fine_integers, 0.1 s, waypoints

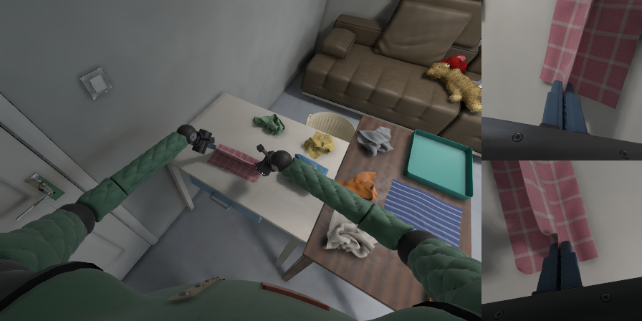R 743 -24 832, 44 38 -81, 85 -46 25, 2. L 833 222 839, 40 -41 -82, -80 29 -53, 2. Base. Head 6 53. Camera 138 8 1688, 59 6 -81, 10 -100 0
74339,-2395,83230,-24416,-15866,-9285,200,83254,22210,83912,-15752,24248,-8826,177,0,0,0,985,9294

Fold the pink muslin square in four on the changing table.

72956,-1772,82024,-24280,-15791,-9071,550,81881,22879,82303,-15734,24438,-8619,9,53,41,-1,927,9308
